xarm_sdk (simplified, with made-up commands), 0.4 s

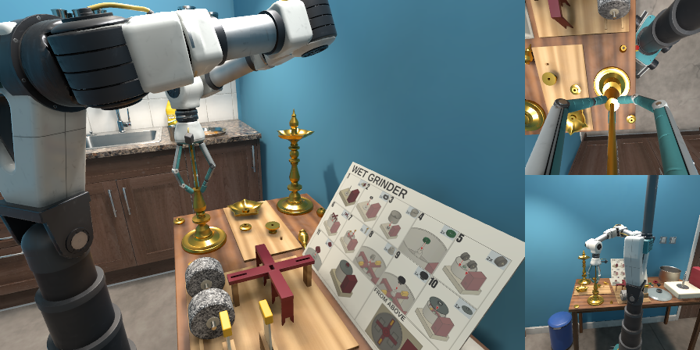R 364 -88 186, -1 0 -100, -7 100 0, 22, tips 0 -18 199, 14 9 199, -16 8 199. Base. Camera -297 -559 509, 87 34 -35, 34 -94 -5
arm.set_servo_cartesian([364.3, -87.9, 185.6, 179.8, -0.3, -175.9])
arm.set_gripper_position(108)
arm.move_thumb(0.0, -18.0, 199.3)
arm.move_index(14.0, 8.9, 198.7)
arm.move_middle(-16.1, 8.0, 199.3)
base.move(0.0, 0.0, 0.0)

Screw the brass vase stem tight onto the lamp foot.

arm.set_servo_cartesian([364.8, -87.2, 185.6, 179.8, -0.2, -144.5])
arm.set_gripper_position(135)
arm.move_thumb(0.0, -21.3, 199.5)
arm.move_index(16.5, 10.5, 199.0)
arm.move_middle(-18.2, 8.5, 199.5)
